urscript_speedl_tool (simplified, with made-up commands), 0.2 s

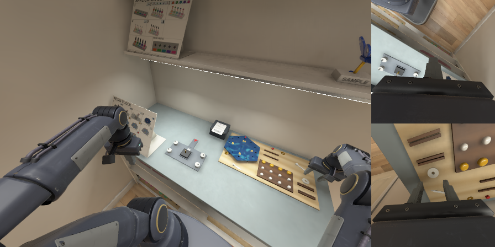R 664 630 309, 10 99 11, -74 0 67, 46. L -217 444 279, 0 100 0, -100 0 5, 0. Base. Head 32 41. Camera 697, 0 65 76, 100 0 0

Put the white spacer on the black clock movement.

right: speedl(in_tool([0.020, 0.008, 0.067, 0.01, 0.01, 0.04]), a=5)
right: rq_move(148)
left: speedl(in_tool([0.000, 0.000, 0.000, 0.00, 0.00, 0.00]), a=5)
left: rq_move(255)
set_base([0.000, 0.000, 0.00])
set_head([0.00, 0.00])
